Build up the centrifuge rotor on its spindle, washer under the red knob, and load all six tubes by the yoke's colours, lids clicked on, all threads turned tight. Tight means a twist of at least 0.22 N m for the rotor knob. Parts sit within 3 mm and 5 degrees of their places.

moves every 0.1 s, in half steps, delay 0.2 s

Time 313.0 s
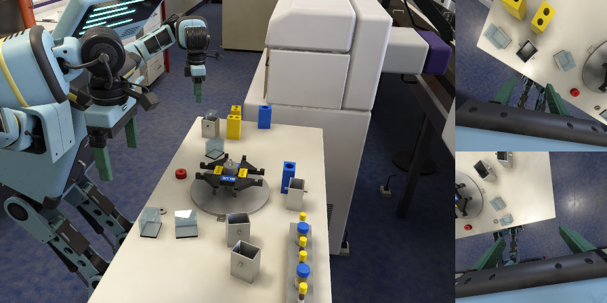C531 R446599407500600500480500402110e373563389 L472637572500600499516499401059e449591646

L489496537
L496498516
hold
hold
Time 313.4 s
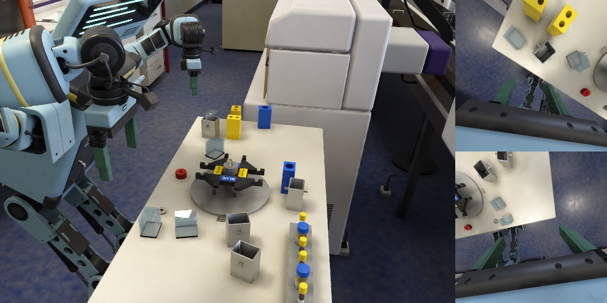C531 R446599407500600500480500402110e373563389 L468635585500600499516499401059e438597654

hold
R499500498
R498502497
R493504492502502499500
R488506488503504498500
R486510485505506497500e481516490
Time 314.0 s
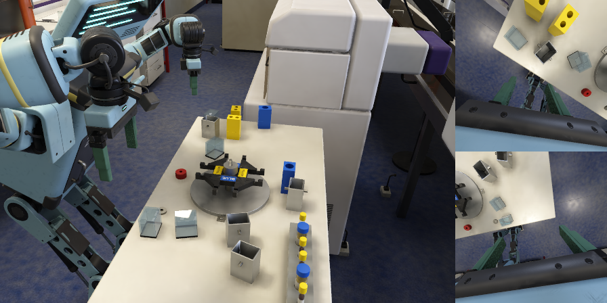C531 R446599406500600500480500402110e373563389 L468635585500600500516500401059e437597655

R484514481506506499500e476518491
R482516481508506498500e474524487
R482520481510506497500e475532485
R482524481510508497500e474538483
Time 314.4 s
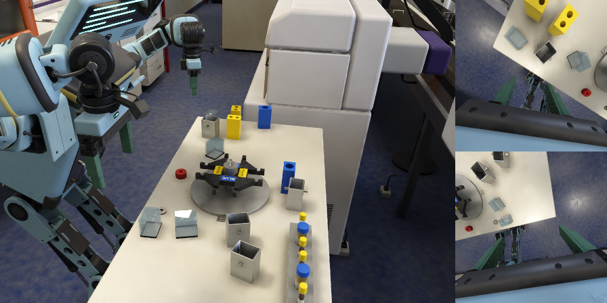C531 R443601403502600503477504403110e369567387 L468635585499600500516500401059e437597655

R480528482510508497500e476544482
R482532485511506496500e476548482
R485536490514502496500e479554480
R489540497516500495500e484556481
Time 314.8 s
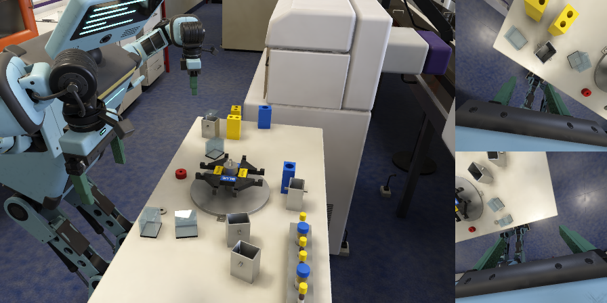C531 R439606399505599510471511405110e363575383 L468635585499600500516500401059e437597655

R495544503516500495500e492560482
R499548510517498497500
R504546519517494497500
R512546528514490496500e516570484
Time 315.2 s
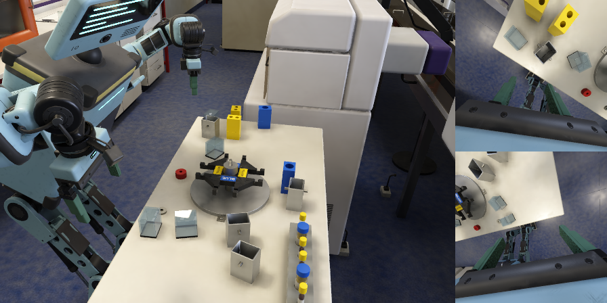C531 R436614398509597522471523407110e360587379 L468635585500600500516500401059e437597655

R518544538514488496500e524566486
R523540547514486496500e535564489
R525536555512482497500e546560492 Le498502501
R527532563510478497500
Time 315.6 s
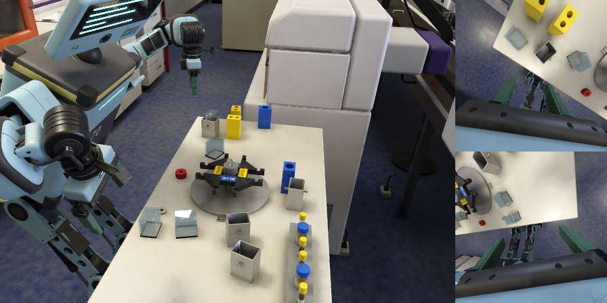C531 R439624403509594533478535409110e363602375 L468635585500600500516500401059e437597655

R533526576509474495500e565550497
R534520578507472496500e572540500
R529512578501472495500e575526505
R526508580497472495500e576520507
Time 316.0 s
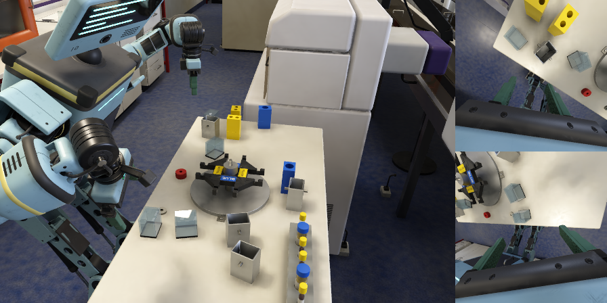C531 R444631414506591541490542410110e374614374 L468635585500600500516500401059e437597655

R521504580495472496500e579504512
R517504578494470494500e579502517
R514500575492470493500e576490519
R511500570487472494500e571482519
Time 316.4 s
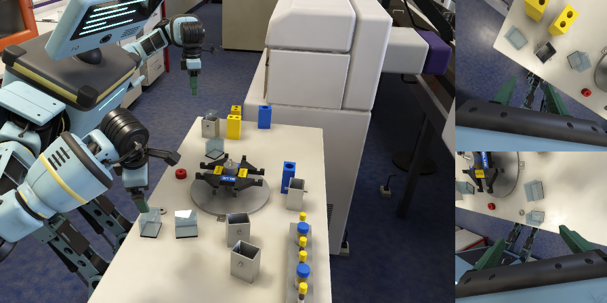C531 R450634433500591542513541410110e391618376 L468635585500600500516500401059e437597655

R506496566485474495500e572472525
R502498559485474495500e563468526
R500498551483476494500e556464525
R498498545482478492500e549460525
